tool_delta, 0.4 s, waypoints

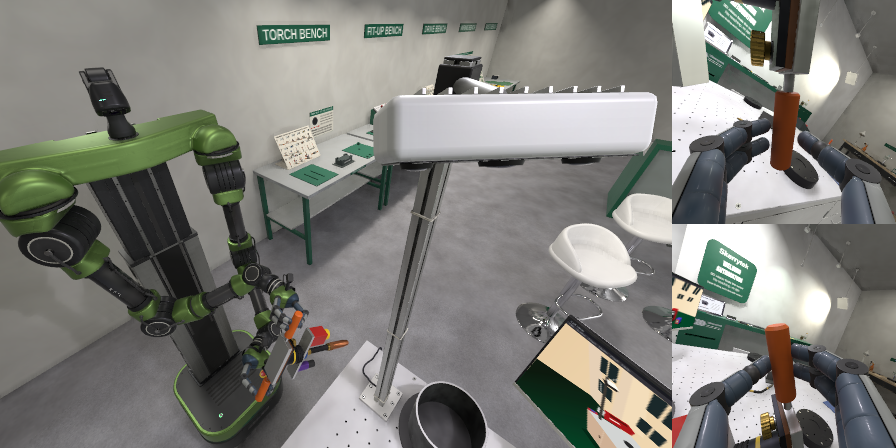R -114 680 461, 35 -19 -92, -87 -44 -24, 17, tips 0 -20 144, 12 14 145, -12 15 145. L -217 912 389, 39 -13 -91, -83 -47 -29, 29, tips 0 23 145, 12 -23 146, -12 -23 146. Base. Camera 1866, 1 59 81, 100 -1 0

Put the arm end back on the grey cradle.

R503502501500500500485t500531484i500479490m500479491 L500500493500500500502t500501500i500500500m500499500 B500500500
